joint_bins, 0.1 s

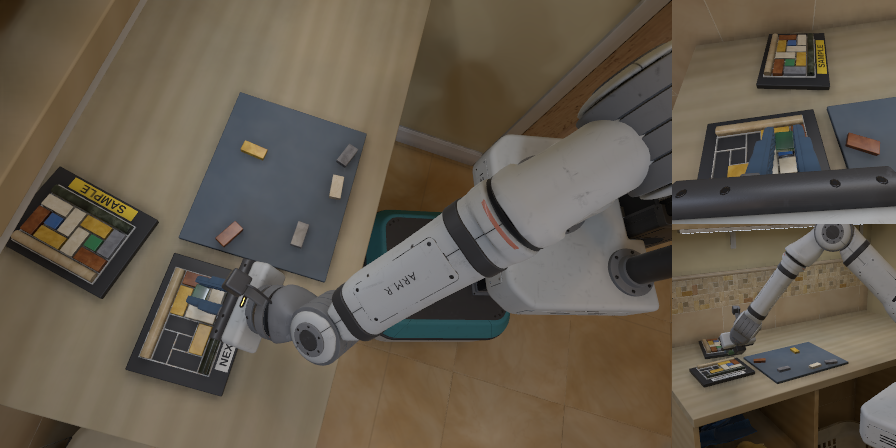R joints -30 38 105 -93 37 -50, 684 208 89, 74 -27 -61, -34 -94 0, 20. Torso joints 499. Camera 592 313 733, -16 -32 -94, -99 1 16

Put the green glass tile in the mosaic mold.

125 135 118 132 128 123 37 128
